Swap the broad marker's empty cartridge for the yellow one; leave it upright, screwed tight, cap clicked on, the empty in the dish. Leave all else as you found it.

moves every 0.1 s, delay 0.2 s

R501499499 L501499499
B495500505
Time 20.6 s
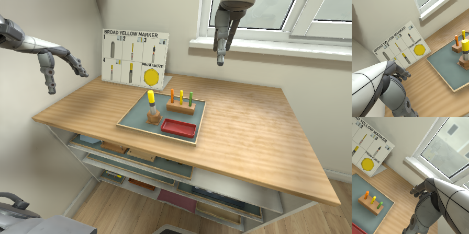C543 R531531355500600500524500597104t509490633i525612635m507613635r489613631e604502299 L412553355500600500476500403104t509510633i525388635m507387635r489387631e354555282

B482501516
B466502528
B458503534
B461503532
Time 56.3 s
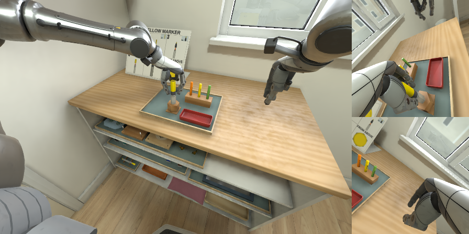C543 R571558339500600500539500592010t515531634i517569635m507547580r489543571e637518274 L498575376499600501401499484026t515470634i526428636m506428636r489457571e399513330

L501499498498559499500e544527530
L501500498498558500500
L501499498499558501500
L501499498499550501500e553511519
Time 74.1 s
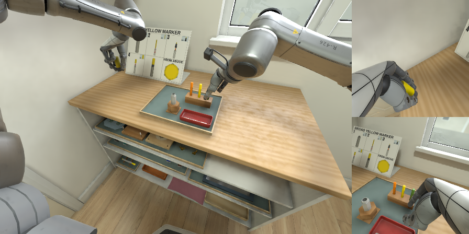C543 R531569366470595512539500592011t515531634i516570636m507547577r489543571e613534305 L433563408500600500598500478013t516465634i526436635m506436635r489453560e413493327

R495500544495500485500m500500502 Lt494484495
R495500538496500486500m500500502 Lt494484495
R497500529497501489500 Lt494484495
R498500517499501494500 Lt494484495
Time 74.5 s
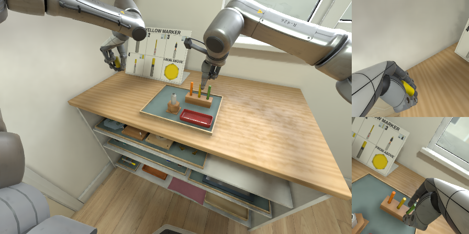C543 R529568383492600502539501592011t515531634i516570636m507547579r489543571e595528313 L433563408500600500598500478013t516465634i526436635m506436635r489453560e413493326

R500499508501500498500 Lt494484495
Lt494484495
Lt494483495
Lt494483495
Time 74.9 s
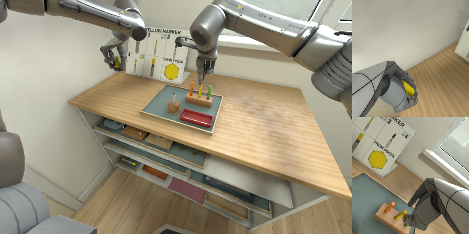C543 R529568390500600499539501592011t515531634i516570636m507547580r489543571e590526315 L434563408500600500598500478013t516465634i526436635m506436635r489453560e414493326

Lt494484495
R501500499 Lt494484494
R501503499 Lt494484494
R501507499 Lt494484494
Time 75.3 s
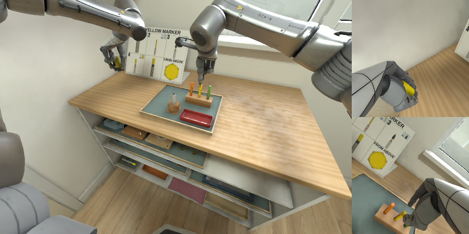C543 R529569390500600500539500592011t515531634i516570636m507547580r489543571e590526315 L433563408500600500598500478013t516465634i526436635m506436635r489453560e414493326

R501512499 Lt494484495
R501516498 Lt494484495
R501515498 Lt494484495
R501511499 Lt494484495
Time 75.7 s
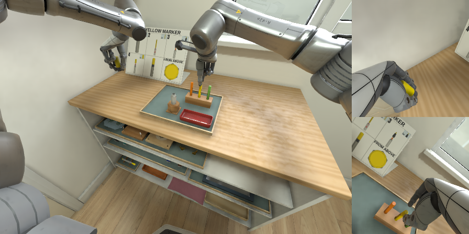C543 R529572390500600500539500592011t515531634i516570636m507547580r489543571e590529315 L433563408500600500598500478013t516465634i526436635m506436635r489453560e414493326

R501505499 Lt494484495
Lt494484495
Lt494483495
Lt494483495
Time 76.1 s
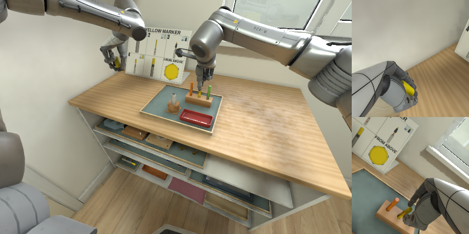C543 R529577390500600500539500592011t515531634i516570636m507547580r489543571e591530315 L433563408500600500598500478013t516465634i526436635m506436635r489453560e413493326

Lt494484495
Lt494484494
Lt494483494
Lt494484494
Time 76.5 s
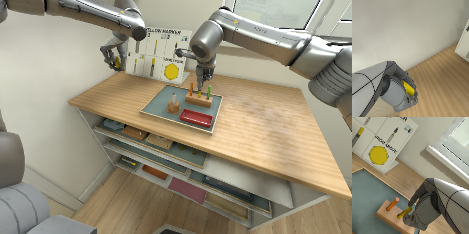C543 R529577390500600500539500592011t515531634i516570636m507547580r489543571e591530315 L433563408500600500598500478013t516465634i526436635m506436635r489453560e413493326

Lt494484495
Lt494484495
R501499499 Lt494484495
Lt494484495
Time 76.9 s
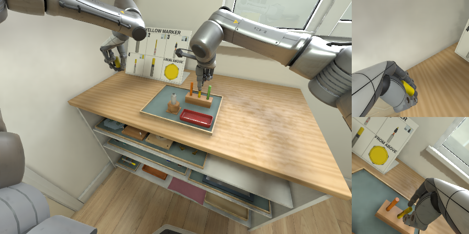C543 R529577390500600500539500592011t515531634i516570636m507547580r489543571e591530315 L433563408500600500598500478013t516465634i526436635m506436635r489453560e414493326

Rt500503500i500495500 Lt494483495
R501498498t501505500i501494500 Lt494483495
Ri501493500 Lt494483494
Rt501504500i501493500 Lt494484494
Rt501504500i501494500 Lt494484494
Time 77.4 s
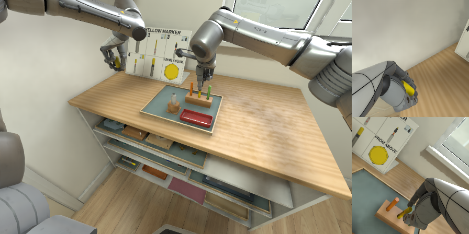C543 R529576390500600500539500592005t516535634i517565636m507547580r489543571e591530315 L433563408500600500598500478013t516465634i526436635m506436635r489453560e414493326

Rt500499500 Lt494484495
Rt500504499i500494498m500500499 Lt494484495
Rt501509497i501491496m500500497r500500497 Lt494484495
Rt502513496i502489496m500500496 Lt494483495
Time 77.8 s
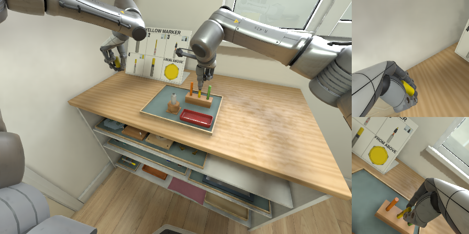C543 R529576390500600500539500592002t516535635i518561637m507547580r489543571e591530315 L433563408500600500598500478013t516465634i526436635m506436635r489453560e414493326

Rt501513496i502490496r500500497 Lt494483495
Rt501513496i502489496m500500497r500500497 Lt494484494
Rt501512497m500500497r500500497 Lt494484494
Rt501512497m500500497r500500497 Lt494484494
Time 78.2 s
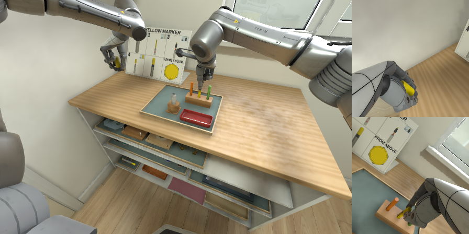C543 R529576390500600500539500592000t516537634i518560636m507547576r489543568e591530315 L433563408500600500598500478013t516465634i526436635m506436635r489453560e414493326

Rt501510497i501490497m500500497r500501497 Lt494484495
Rt501506498i501494498m500500497r500501497 Lt494484495
Rt501505498i501494498m500500497r500501498 Lt494484495
R500497499m500501499r500501500 Lt494484495
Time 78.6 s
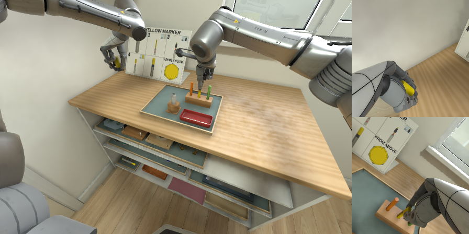C543 R529576390500600500539500592000t516537634i517560636m507547573r489544564e591530315 L433563408500600500598500478013t516465634i526436635m506436635r489453560e414493326

R500494499 Lt494484495
R501489499t501506499i501495499m500500501 Lt494483495
R501484499 Lt494483495
R501478499 Lt494484495
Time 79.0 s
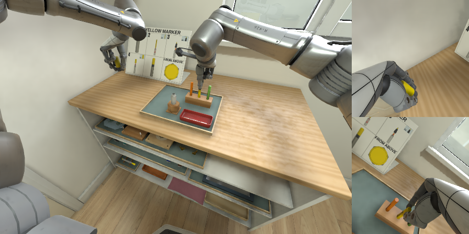C543 R529575390500600500539500592001t516536634i518560636m507548571r489545563e591529315 L433563408500600500598500478013t516465634i526436635m506436635r489453560e414493326

R500474498 Lt494484494
R497474495501500499500e494492500 Lt494483494
R489479490504500497500e492492500 Lt494483494
R479482485507500496500t501506498i500493497r500500501 Lt494484495
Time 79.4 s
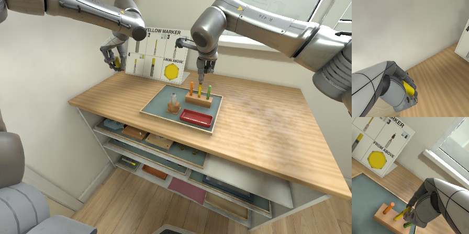C543 R529566390500600500539500592001t516537634i518561636m507547572r489545563e590525314 L433563408500600500598500478013t516465634i526436635m506436635r489453560e413493326

R470478481507500497500 Lt494484495
R466476479506500497500 Lt494484495
R464476478505500497500i501494498 Lt494484494
R464481478505500497500 Lt494483494
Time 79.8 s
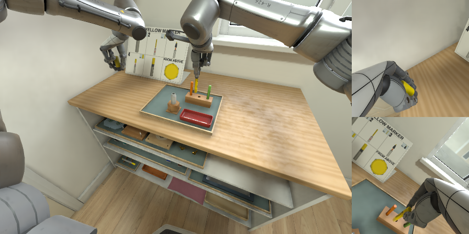C543 R520558384504600509539490592001t516537634i517560636m507547572r489545564e583518314 L433563408500600500598500478013t516465634i526436635m506436635r489453560e414493326

R464489478506500498500 Lt494483494
R466497479506500498500 Lt494484495
R470503481506500498500 Lt494484495
R477505485504500498500 Lt494484495
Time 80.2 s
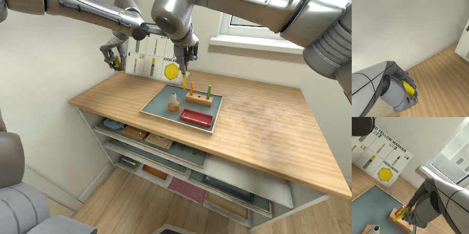C543 R505552376508598517539482590001t516537634i517560636m507547572r489545564e572512315 L434563408500600500598500478013t516465634i526436636m506436635r489453560e414493326

R487505490 Lt494484495
R495503496 Lt494483495m500505498
R499502498 Lt494483495
R500500499 Lt494483494
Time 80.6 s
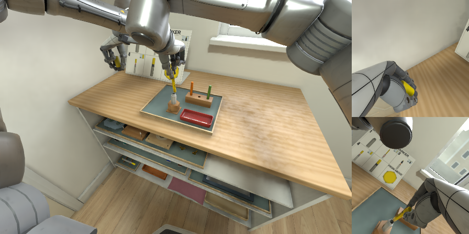C543 R497554372510597521538476589001t516537634i517560636m507547572r489545564e567511315 L434563408500600500598500478013t516465634i526436635m506436635r489453560e414493326

Lt494484494
Lt494484494
Lt494484495
R501501499501500501500 Lt494484495
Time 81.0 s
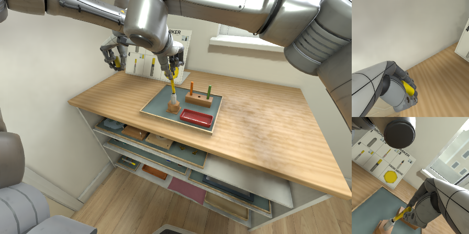C543 R497554372510597521538477589001t516537634i517560636m507547572r489545564e566512315 L434563408500600500598500478013t516465634i526436636m507436635r489453560e414493326

R502502499501500502500 Lt494484495
Lt494484495
R500501498 Lt494484495
R499500496 Lt494484495
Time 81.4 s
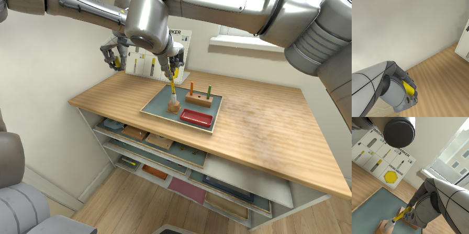C543 R497555372508597522539477589001t516537634i517560636m507547572r489545564e568512315 L434563408500600500598500478013t516465634i526436635m507436635r489453560e414493326

R500500497498499501500 Lt494484495
R503499503494500503500 Lt494484495
R506500509490500505500 Lt494484495
R506500512487500505500 Lt494484495
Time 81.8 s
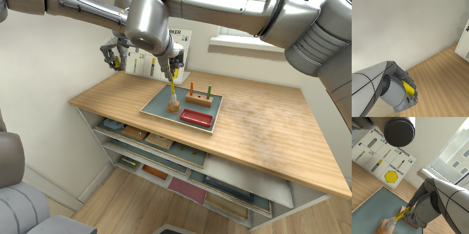C543 R497555371507598520538479590001t516537634i517560636m507547572r489545564e568513316 L434563408500600500598500478013t516465634i526436635m507436635r489453560e414493326

R506499511489500505500 Lt494484495
R504499507492500504500 Lt494484495
R503499503496500502500 Lt494484495
Lt494484495
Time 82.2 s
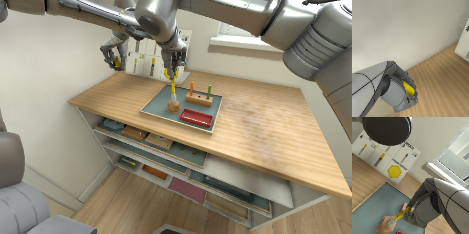C543 R498555375501600504539496592001t516537634i517560636m507547572r489545564e568516316 L434563408500600500598500478013t516465634i526436635m507436635r489453560e414493326

Lt494484495
Lt494484495
Lt494484495
R501500499 Lt494484494
R501502499 Lt494484494
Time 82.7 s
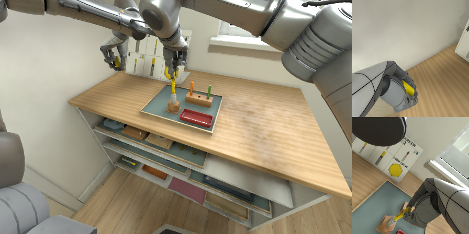C543 R499555376500600502539498592001t516537634i517560636m507547572r489545564e568516317 L434563408500600500598500478013t516465634i526436635m507436635r489453560e414493326

R501505499 Lt494484495
R501508498e502511503 Lt494484495
R501512498 Lt494484495
R501517498 Lt494484495
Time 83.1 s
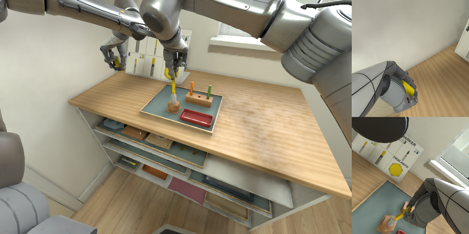C543 R499558376500600502539498592001t516537634i517560636m507547572r489545564e569518317 L434563408500600500598500478013t516465634i526436635m507436635r489453560e414493326

R501522499 Lt494484495
R501524499 Lt494484495
R501523499 Lt494484495
R500521499 Lt494484495
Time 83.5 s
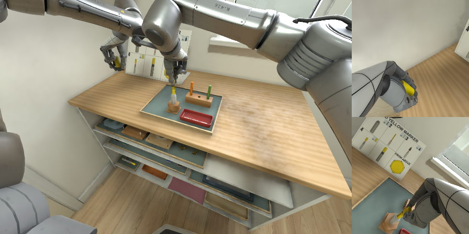C543 R499566376500600502539498592001t516537634i517560636m507547572r489545564e570523318 L434563408500600500598500478013t516465634i526436635m507436635r489453560e414493326

R500517498 Lt494484495
R501513498 Lt494484495
R501507499 Lt494484495
Lt494484495
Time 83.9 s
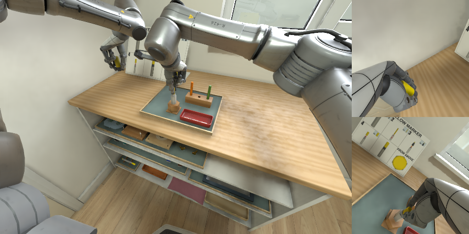C543 R499574376500600502539498592001t516537634i517560636m507547572r489545564e570527319 L434563408500600500598500478013t516465634i526436635m507436635r489453560e414493326

Lt494484495
Lt494484495
Lt494484495
Rt500503499i500497499 Lt494484495
R501498499499500501500t500501500i500499500 Lt494484495
R501497499t500499500i500501500 Lt494484495
R501494499499500501500 Lt494484495
